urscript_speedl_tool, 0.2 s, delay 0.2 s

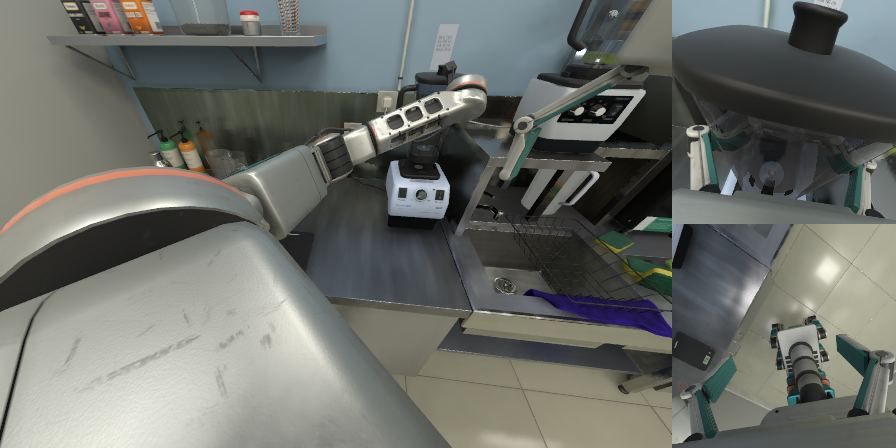R 262 138 189, 0 100 0, 62 0 -79, 144. L 322 205 812, 12 34 93, 99 0 -12, 130. Camera 1420, 0 65 76, 100 0 0

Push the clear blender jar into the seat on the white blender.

speedl(in_tool([0.000, 0.000, 0.000, 0.00, 0.00, 0.00]), a=5) # right
rq_move(0) # right
speedl(in_tool([-0.018, -0.001, 0.003, 0.00, -0.02, -0.01]), a=5) # left
rq_move(41) # left
